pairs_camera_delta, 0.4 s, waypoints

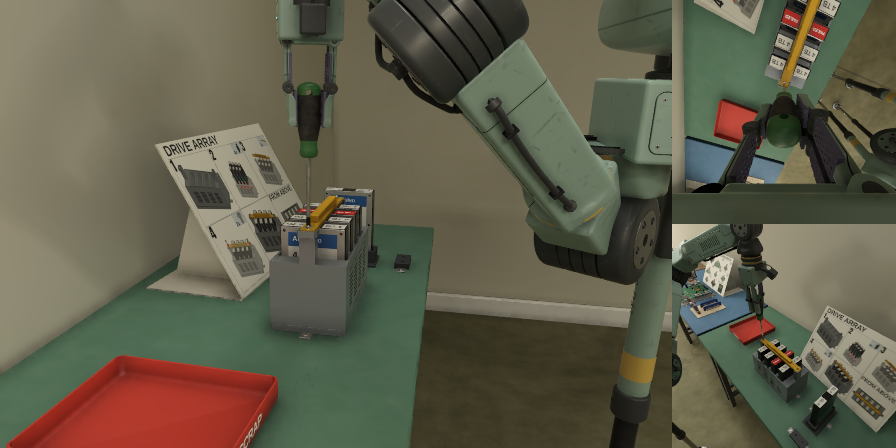R -37 -152 751, -2 96 29, 99 -2 15, 31. Base. Camera 385, 1 -96 -27

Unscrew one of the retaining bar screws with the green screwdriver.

position x=+2 y=+1 z=+3 rotation rx=+1.3 ry=-55.6 rz=-17.0 grip=-30 | base forward=+0 left=+0 turn_left=+0.0
